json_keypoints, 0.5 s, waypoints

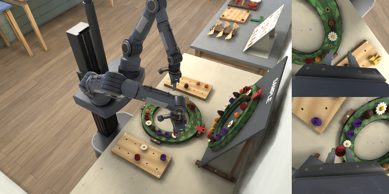R 571 -151 117, 0 0 -100, -71 70 0, 32. L 387 173 103, 0 -1 -100, -64 77 0, 45. Base. Camera 825 -769 1105, -39 56 -73, 85 53 -5
{"right": {"points": [571.4, -151.2, 236.9, 589.3, -169.0, 116.8, 552.6, -132.6, 117.0]}, "left": {"points": [387.8, 173.7, 223.2, 366.5, 198.1, 103.1, 408.4, 148.1, 103.2]}, "base": [0.0, 0.0, 0.000]}

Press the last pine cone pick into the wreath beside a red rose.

{"right": {"points": [607.7, -47.6, 213.9, 622.1, -61.1, 93.8, 593.3, -32.6, 94.0]}, "left": {"points": [440.5, 274.6, 202.1, 411.3, 289.8, 82.2, 469.3, 260.2, 82.1]}, "base": [0.2, 0.2, 0.000]}
